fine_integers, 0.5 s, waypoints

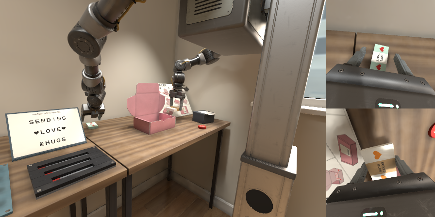R 481 -319 107, 4 0 -100, -100 4 -4, 75. L 735 168 52, 69 -14 -71, -21 -98 0, 80. Base. Camera -147 540 299, 65 -74 -19, -75 -66 5
48135,-31886,10662,-21610,22482,-442,7487,73481,16756,5208,28209,-2993,11622,8013,0,0,0

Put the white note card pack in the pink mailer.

47511,-17166,10075,-21580,22432,-466,6878,73472,16735,5219,28205,-2994,11623,8013,4,0,0
